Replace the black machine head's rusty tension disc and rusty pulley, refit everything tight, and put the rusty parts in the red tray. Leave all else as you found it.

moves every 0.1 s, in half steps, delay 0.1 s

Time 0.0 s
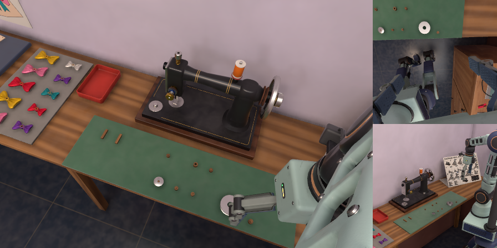C557 R545616273501600500600499491138e484520215

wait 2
Re506502492
hold
Re512502487
hold
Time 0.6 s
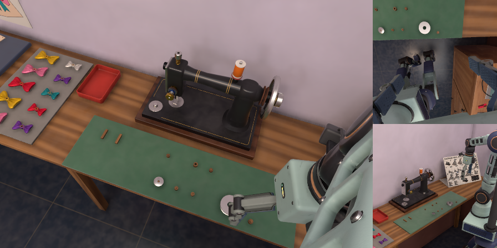C557 R545616273501600500600499491138e485521213

hold
hold
hold
B499501499
B497505496
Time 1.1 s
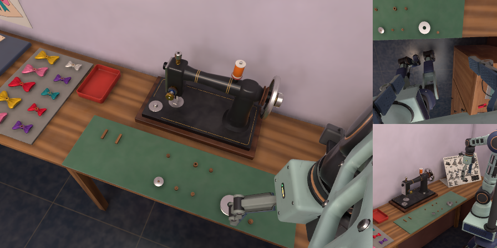C557 R545616273501600500600499491138e486521213

B495511491
B492518486
B489524482
B487528478
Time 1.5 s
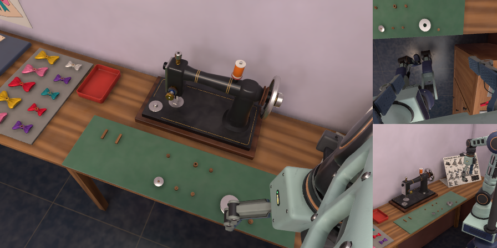C557 R541616269500600500599500488138e478521210

B486531476
B485533474
B484534473
B484534473
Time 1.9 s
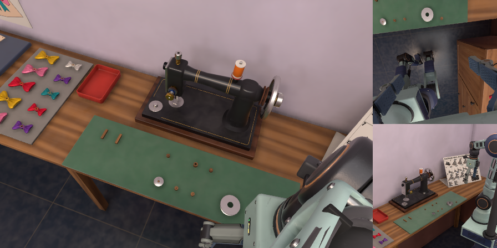C557 R530616259500600500598500480138e463521205

B485534474
B486531476
B488527479
B490522483
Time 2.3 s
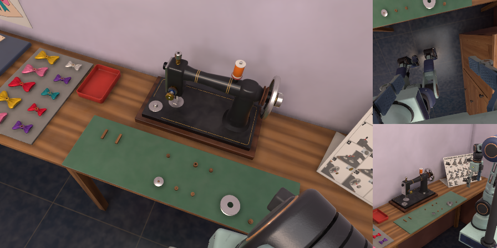C557 R518616250501600500596499473138e447521202

B492517487
B495511491
hold
hold
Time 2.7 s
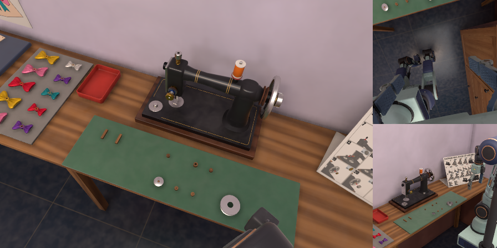C557 R513616246501600500595499469138e442521201

hold
hold
hold
R496502511
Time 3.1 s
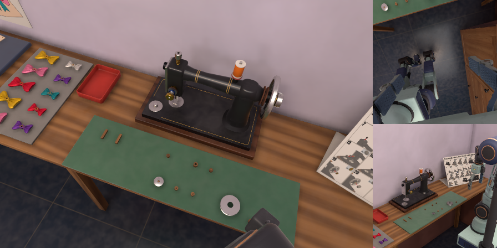C557 R513616247501600500595499469138e442521201

R490504525503502500497
R480508544507502499500
R473512561510502499493
R466514580511504501500
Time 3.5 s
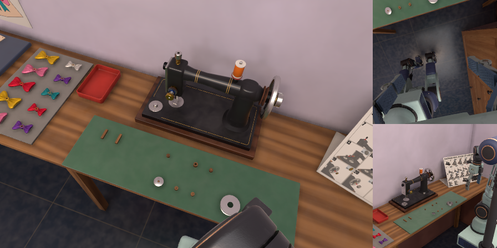C557 R510617254501600503595500468134e442521202

R463516591514504501497
R459516596516504500500
R461516595516504500496
R459516596517504501500
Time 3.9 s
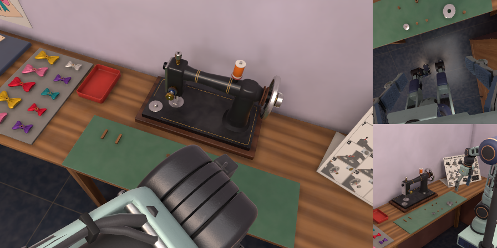C557 R502620274501599513594503465126e443520208

R459516596517504501496
R458516595517504501500
R461516595516504500497
R461516595516504500500
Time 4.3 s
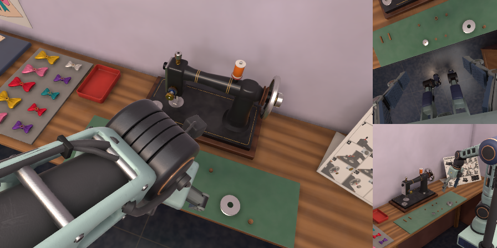C557 R493624295501597523593508463119e444520216

R459518596518506500495
R464518592520506499500
R469516586519506497494
R480516571522510494500
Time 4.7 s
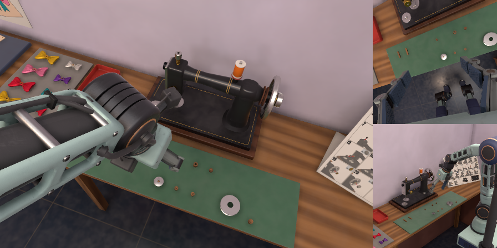C557 R485628316504594535591511460110e443521226

R486520557525514492492
R497522542526516490500
R505524533526518488491
R510524526528520486500
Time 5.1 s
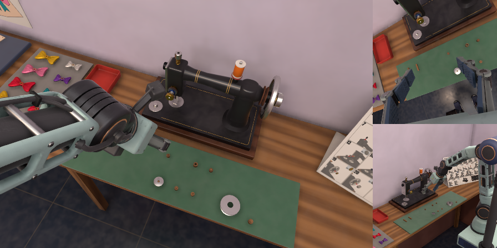C557 R483633328514586549587513453097e442522229

R510522523529520485491
R511522525529522485500
R511524525529522485491
R510526523528520486500
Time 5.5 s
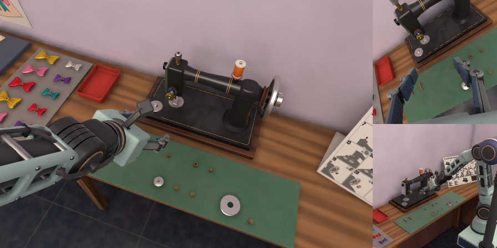C557 R485638334532571562580515442083e440523237

R510524523529518488490
R511524525530512492500
R510524526530506495490e516534576
R510524526533502498500
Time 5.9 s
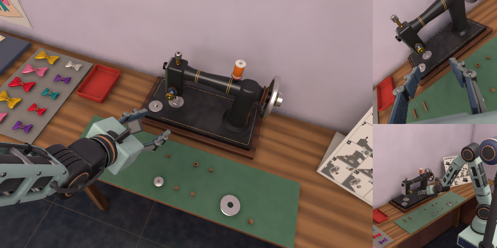C557 R487644339544554572575523438067e441529253

R508524527535496501490
R505524530535492504500
R507524529535492504490
R505524527538492504500
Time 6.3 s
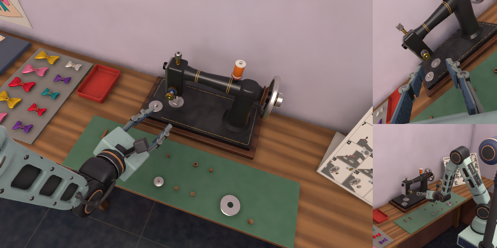C557 R489649345541534585576539448052e448542271

R508524527537492503491
R511522530534492502500
R510520533532492504495
R509516535525492502500
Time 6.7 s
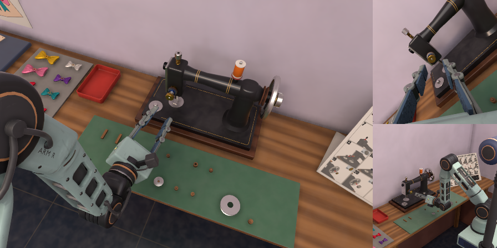C557 R490654352535511593577552464037e456561286

R510514533518494503500
R509508529510498502500
R508502522506500500500
R505500512
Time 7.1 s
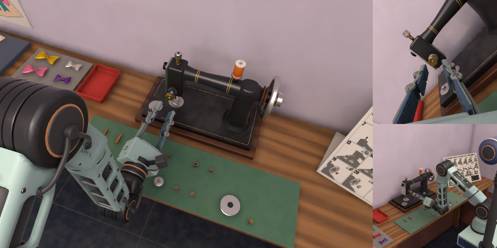C557 R492657358532500595577557473035e460570291

hold
hold
R500498506
R502498511
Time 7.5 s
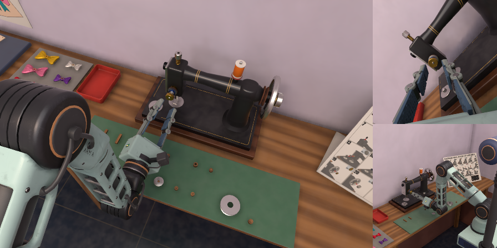C557 R493657360532500595577558474035e460570291

R503498519
R505496524
R507496526497500500500
R505496524
